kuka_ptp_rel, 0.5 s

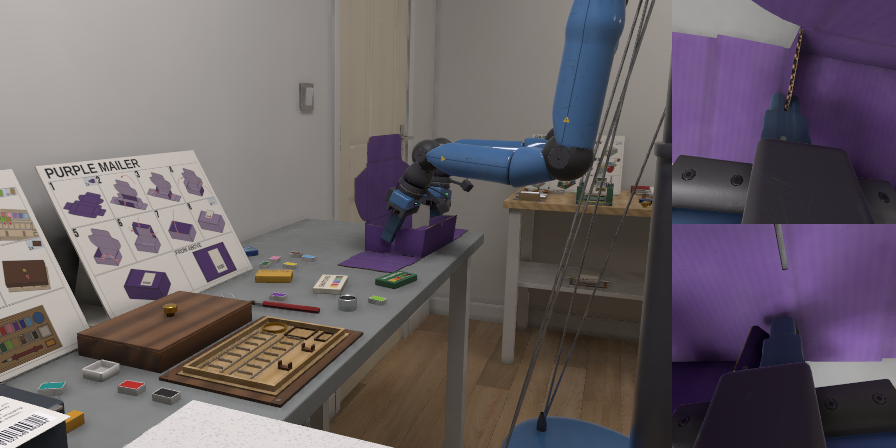R joints -12 5 87 10 -90 17, 455 -98 21, -1 18 -98, -9 -98 -18, 0. L joints -15 -1 95 -4 -69 10, 514 118 48, 43 -4 -90, -10 -100 0, 2. Torso joints 762. Base. Camera 20 1516 361, 41 -89 -19, -91 -41 0

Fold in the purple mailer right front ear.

R: PTP_REL {A1 -5.37, A2 1.96, A3 -2.61, A4 -0.31, A5 -4.44, A6 5.13}
R: GRIP(0.2)
L: PTP_REL {A1 -0.01, A2 0.04, A3 -0.05, A4 -0.01, A5 0.00, A6 0.01}
L: GRIP(0.0)
